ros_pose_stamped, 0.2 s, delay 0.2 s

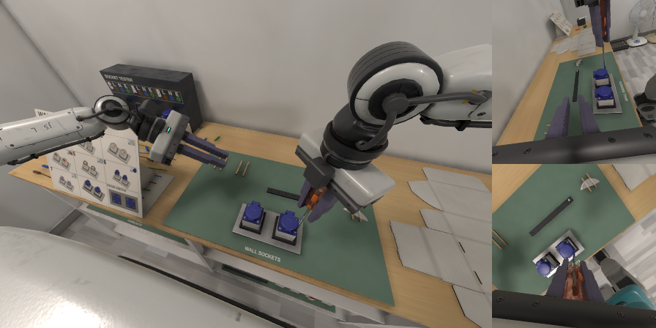R 345 -52 222, 1 1 -100, -74 -68 -1, 25. L 430 187 216, 26 -79 -55, -96 -18 -19, 20. Base. Camera 144 25 546, 64 21 -74, 31 -95 0
right_pose: {position: {x: 0.3449, y: -0.0521, z: 0.2218}, orientation: {x: -0.915, y: 0.402, z: -0.003, w: 0.005}}
right_gripper: {position: 0.0248}
left_pose: {position: {x: 0.4300, y: 0.1874, z: 0.2157}, orientation: {x: 0.649, y: -0.594, z: 0.413, w: 0.233}}
left_gripper: {position: 0.0199}
base: {forward: 0.0000, left: 0.0000, turn_left: 0.000}

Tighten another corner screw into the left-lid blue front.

right_pose: {position: {x: 0.3465, y: -0.0515, z: 0.2223}, orientation: {x: -0.989, y: 0.145, z: 0.001, w: 0.001}}
right_gripper: {position: 0.0000}
left_pose: {position: {x: 0.4308, y: 0.1874, z: 0.2153}, orientation: {x: 0.650, y: -0.594, z: 0.413, w: 0.233}}
